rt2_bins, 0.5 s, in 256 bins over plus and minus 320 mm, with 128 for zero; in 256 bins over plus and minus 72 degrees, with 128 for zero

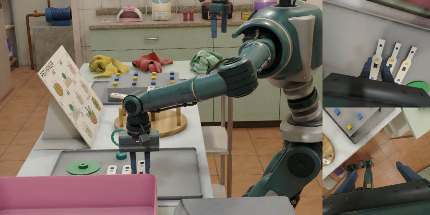R 364 -313 275, 0 0 -100, 0 -100 0, 110. L 299 535 32, -1 0 -100, 91 42 -1, 25. Base. Camera -362 1761 697, 41 -85 -32, -90 -43 -3

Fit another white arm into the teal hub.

0 128 128 128 128 128 128 0 139 110 164 128 128 154 255 128 128 128
